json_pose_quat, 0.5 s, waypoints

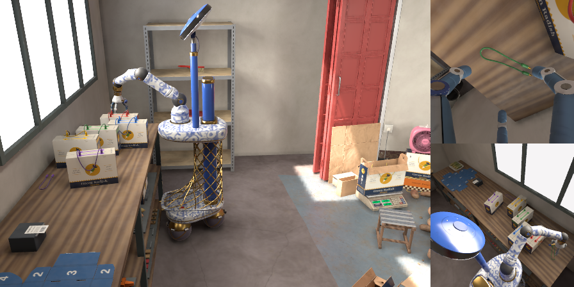R 565 -183 149, 8 -3 -100, 91 40 6, 113, tips 0 -66 147, 55 32 147, -55 32 146. Base. Camera -55 2855 1039, -5 -93 -36, -100 6 -1
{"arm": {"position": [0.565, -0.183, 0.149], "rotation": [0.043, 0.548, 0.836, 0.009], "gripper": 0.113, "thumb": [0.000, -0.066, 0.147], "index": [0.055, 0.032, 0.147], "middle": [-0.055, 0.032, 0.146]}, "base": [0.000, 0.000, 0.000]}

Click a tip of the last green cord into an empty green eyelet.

{"arm": {"position": [0.577, -0.171, 0.114], "rotation": [0.026, 0.783, 0.621, 0.003], "gripper": 0.076, "thumb": [0.000, -0.052, 0.147], "index": [0.036, 0.021, 0.144], "middle": [-0.034, 0.020, 0.142]}}
